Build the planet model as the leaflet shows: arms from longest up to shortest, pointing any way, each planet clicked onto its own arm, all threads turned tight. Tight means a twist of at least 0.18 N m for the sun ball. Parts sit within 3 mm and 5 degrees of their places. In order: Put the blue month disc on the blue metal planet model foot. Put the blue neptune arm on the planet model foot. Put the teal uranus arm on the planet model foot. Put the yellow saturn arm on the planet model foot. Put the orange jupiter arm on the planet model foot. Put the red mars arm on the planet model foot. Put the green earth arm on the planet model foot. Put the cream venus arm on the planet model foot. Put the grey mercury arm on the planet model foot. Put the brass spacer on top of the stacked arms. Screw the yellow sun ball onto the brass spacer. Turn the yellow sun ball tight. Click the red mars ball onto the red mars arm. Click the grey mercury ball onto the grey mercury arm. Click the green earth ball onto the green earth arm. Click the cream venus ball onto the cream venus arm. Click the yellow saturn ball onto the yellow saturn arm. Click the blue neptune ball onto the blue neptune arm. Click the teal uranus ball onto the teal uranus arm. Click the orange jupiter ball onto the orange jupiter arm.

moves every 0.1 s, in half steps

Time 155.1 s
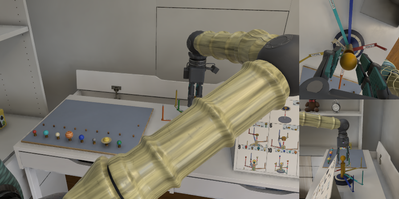C527 R547623487500600500488500401049e567544370

R498498500500394500500
R498500500500394500500e514526498
R498498500500394500500
R498498500498396500500e510522501
R498500500498394500500
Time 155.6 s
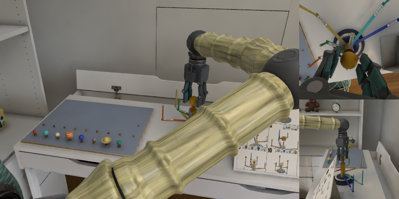C527 R546622487500600500583500444049e570550370

R500500500500394500500e510522499
R498498500500396500500
R498498500500398500500e508520501
R498498502500400500500
R498500500500400500500
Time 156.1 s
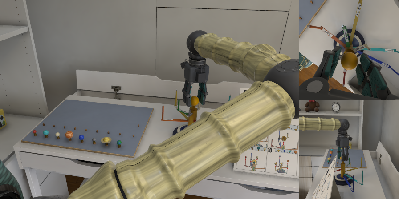C527 R547622487500600500593500537049e573555370

R498500500500398500500e506514501
R498500500500398500500
R500500500500400500500e508520501
R500498500500400500500
R498498498500400500500
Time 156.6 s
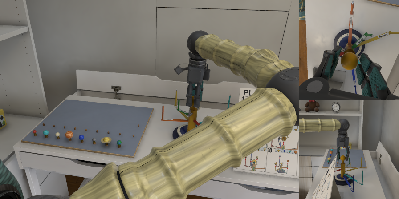C527 R547623487500600500523500597049e574560370

R496498500500400500500e504514500
R498498500500400498500
R500500500500398500500
R498500500500398500500e506516503
R498500500500400500500
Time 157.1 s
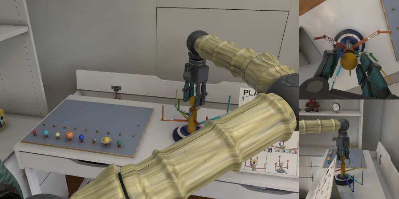C527 R546622487500600500434500575049e575563370

R500500500500400500500
R498498500500398500500e502510502
R498496500500406500500
R498498500500442500500
hold
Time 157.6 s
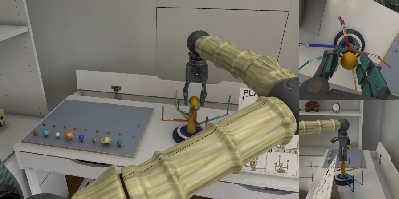C527 R547622487500600500401500512049e576565371

hold
R498498500500500498500
hold
R498500500500500500500
R498500500500500500460
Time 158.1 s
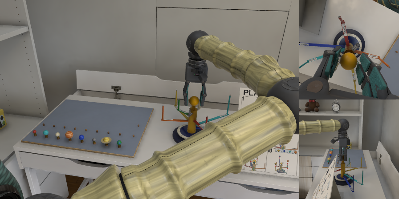C527 R546623487500600500401500510049e576565371

R500498500500500500460
R498498500500500500460
R498498500500500500463
R498498500500508500500
R498498500500544500500e500500500
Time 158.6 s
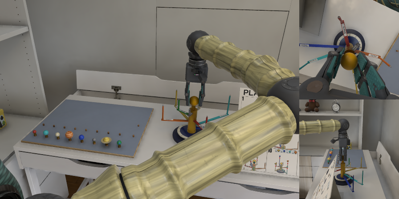C527 R547622487500600500401500517036e576565371

R498498500500582500500
R498498500500600500500
R498498500500604500500e498492498
R498498500500604500500
R498498498500602500500
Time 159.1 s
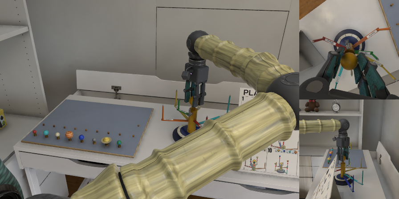C527 R547623487500600500447500585036e575562371

R498498498502602500500e498490498
R498498498502604500500
R498498498502604500500e496488500
R498498498500604500500
R498498498502604498500e496488498
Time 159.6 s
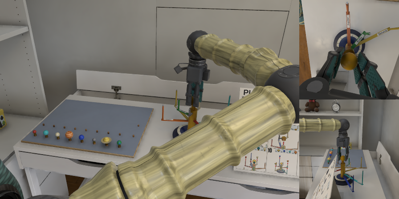C527 R546623487500600500550500587036e574559371

R498498498500604498500
R498498498500604498500e496490498
R498498498500604498500
R498498498500602498500
R498498498500602498500e494484497
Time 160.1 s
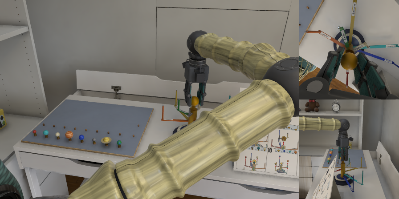C527 R546623488499600500600501508036e572555370

R498498498500604498500
R498498496500604498500e494482497
R498498496500604498500
R498498496500604498500e490478499
R498498496500604498500
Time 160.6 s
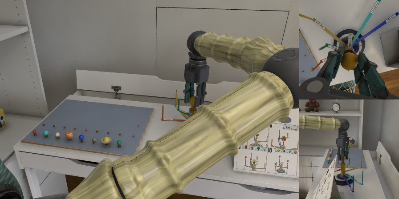C527 R547623488500600501562501422036e570550370

R498498498500604500500e488478501
R498498498498604500500e487478505
R498496498498604500500
R498496498500606500500e486474502
R498496498500606500500
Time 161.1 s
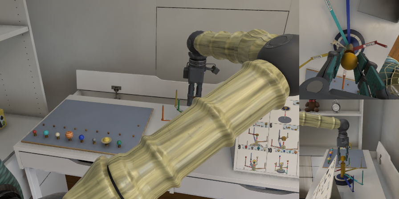C527 R547623487500600500470500405036e567543370

R498496498500606500500e481470504
R498496498500598500500e484474502
R498496498498562500500
R498496498498524500500
hold
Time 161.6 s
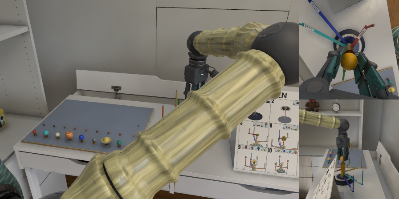C527 R546623487500600500424500435036e563538371

R498496498500504500500
hold
hold
R498496498500502500515
hold
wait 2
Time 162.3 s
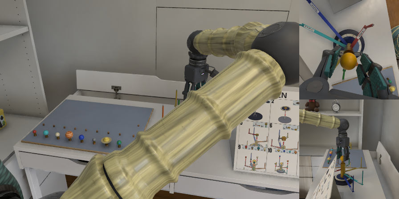C527 R546622487500600500424500435051e563538371

hold
hold
hold
R498500500500500500460
R500500500500500500460
R500498500500500500460
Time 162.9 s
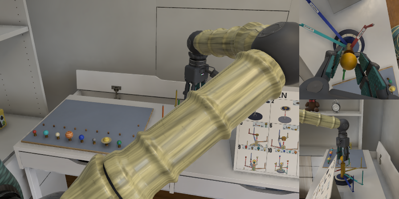C527 R547623487500600500423500436037e563538371

R498498500500500500463
hold
hold
R498498500500518500500
R498498500500546500500e490486503
R498498500500552500500
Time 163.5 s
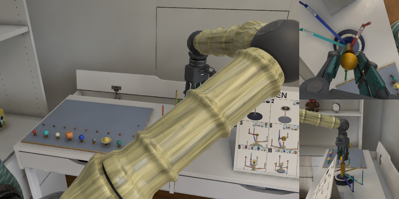C527 R547623487500600500418500443036e562537371

R498498500500530500500
hold
hold
R500498500500504500514
hold
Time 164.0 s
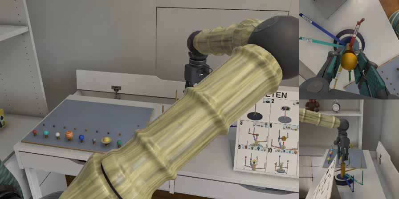C527 R546623487500600500409500458037e561535371

R498498500
hold
hold
hold
R498480500e500498498
R494458499500500500478e497490494
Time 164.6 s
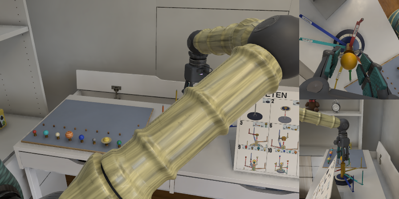C527 R546622487500600500409500459050e561535371

R476434499500494498500e489478493
R454422499498484498500e480470496
R427434502498474500500e477472505
R407460503500466500500e476476513
R399486503500462500500e478482520
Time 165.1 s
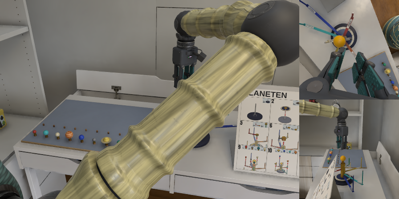C527 R532605488500600500418500443028e557528371

R395502502500460500500e477488526
R395514502500460502500e478492530
R395520502500462502500e478496536
R397526500500462502500e476498537
R399530501500462500500e473500541
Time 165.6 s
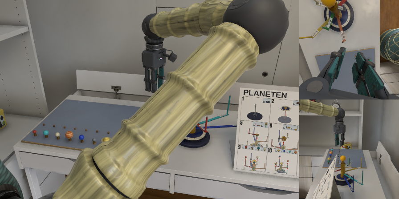C527 R506608488500600500441500420028e550525379

R399532503500462500500e473502545
R399532503500462502500e470502547
R401532503500462502500e466504548
R401532503500462502500e464504550
R399532503500462502500e462506552
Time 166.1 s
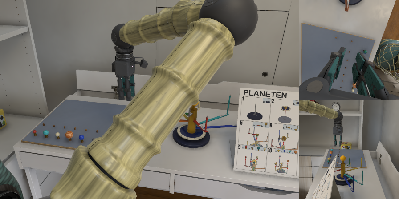C527 R479616488501600500474500404028e540526392

R399532503500462500500e458508554
R399532501500460500500e456510553
R399532503500460502500e454510553
R399532503500462502500e452512553
R401532503500462502500e449514555
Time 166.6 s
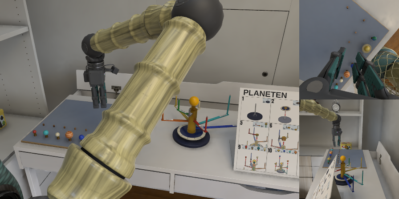C527 R448626489501600500514500401028e527528407

R401530503500462502500e445516554
R401530503500462500500e444518552
R399532503500462500500e440520551
R399532503500462502500e438522551
R399532501500462502500e438524549
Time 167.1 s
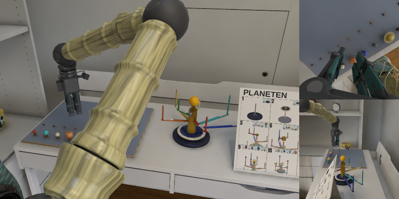C527 R424634489501600499545499411028e510533422

R401532501502462502500e434526549
R399532503502462500500e432528547
R399530503500462500500e429530544
R399532503500466502500e425532542
R403532503502472502500e425528536
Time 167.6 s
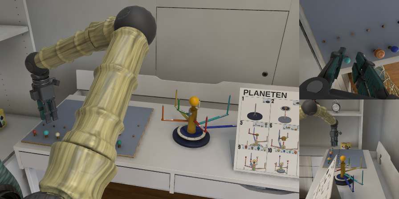C527 R393643490500600499576499435028e490541434

R421526501502482500500e439524527
R446516500
R474508499
R492502499500500502500
hold
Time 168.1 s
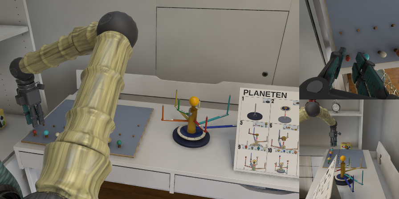C527 R380648490500600500581500441028e479544439

hold
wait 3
R502500500
hold
hold
hold
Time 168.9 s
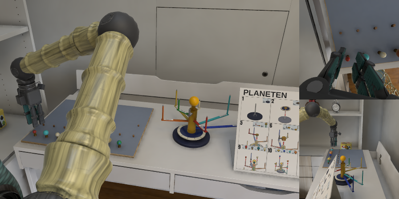C527 R381648490500600500581500441028e480544439

R498520500
R498542498
R498548498e494524513
R500538500e499524512
R500522500
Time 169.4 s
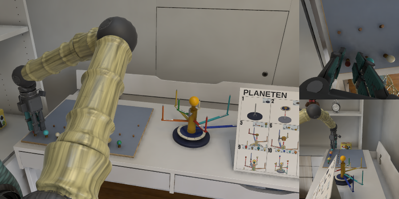C527 R381657489500600500581500441028e478549441

hold
hold
R500500500500500500471
hold
R500500500
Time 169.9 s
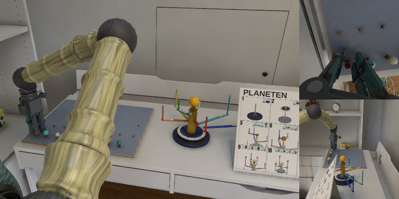C527 R381658490500600500581500441015e478549441

hold
hold
hold
R500482500
R504462498
R523440497e528470481
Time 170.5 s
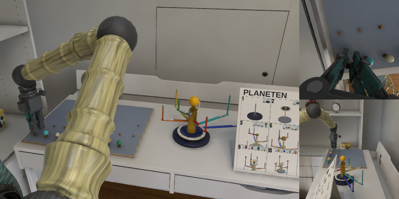C527 R381655490500600500581500441013e479547440

R545428493e549466473
R569428492500502500500e569462464
R588440488e581468459
R600454489498504500500e590474456
R606464488e590480456
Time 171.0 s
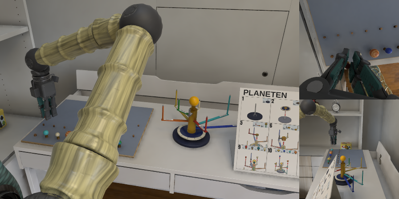C527 R401637487499600500580501440013e498538430

R608470488498504498500e590486454
R610474488e588492450
R610478488500504498500e587496448
R610482486e587498446
R610482486498504500500e585502443
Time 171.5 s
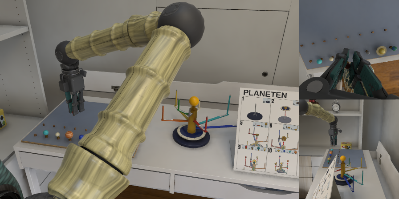C527 R431630484500600501578501437013e523535416

R610484488e581506441
R610484488500504498500e577508440
R610482488500504498500e574510438
R610484486e570512438
R610484486498502500500e568516435
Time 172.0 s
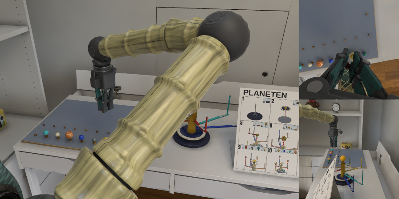C527 R461626481499600500576501435013e545538399

R610484488498504498500e564518437
R610482488500504498500e560520436
R610482488500504498500e556522436
R610482488e551524437
R610484488498504498500e549526439
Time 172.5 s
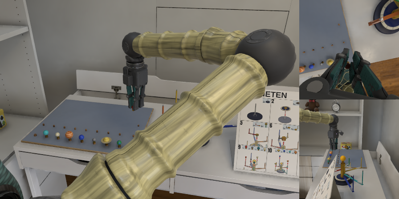C527 R492621478499600500574501433013e562545381

R610484488e545526441
R610482488500504498500e541526442
R610482488e537528444
R610484488500504498500e532528447
R612486489e530528451
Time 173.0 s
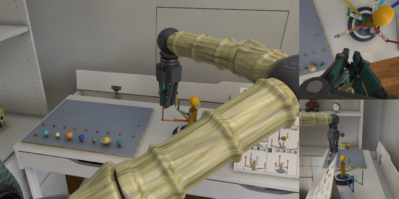C527 R522617474499600500572501430013e573553365

R610486488500504500500e527528455
R610490488e525530459
R610498488498502498500e520528464
R604504490e518526470
R577512493500502498500e512522481
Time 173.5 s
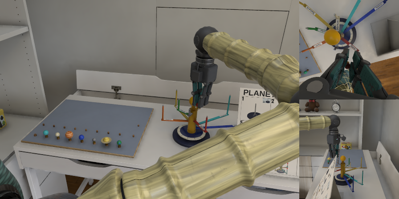C527 R552616471499600500570501429013e580561354

R549520496e510518487
R522514501e504510496
R504504500
hold
hold
